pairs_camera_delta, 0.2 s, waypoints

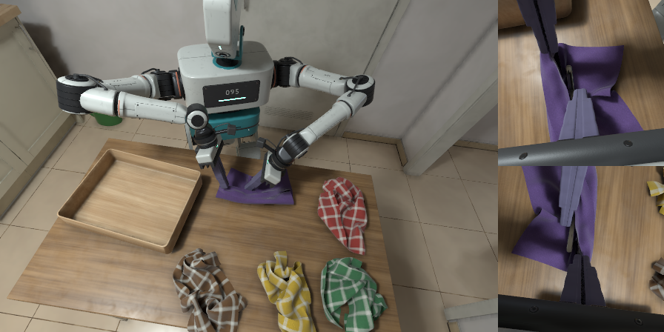R -85 61 866, 24 78 57, -13 61 -78, 2. L 0 79 916, -54 53 65, 15 -70 69, 0. Base. Camera 800, 6 -59 -80

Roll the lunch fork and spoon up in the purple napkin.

R: position x=+0 y=+0 z=+0 rotation rx=+0.1 ry=+0.0 rz=+0.0 grip=-2 | L: position x=+0 y=+2 z=+1 rotation rx=-0.2 ry=+0.1 rz=-0.1 | base forward=+0 left=+0 turn_left=+0.0
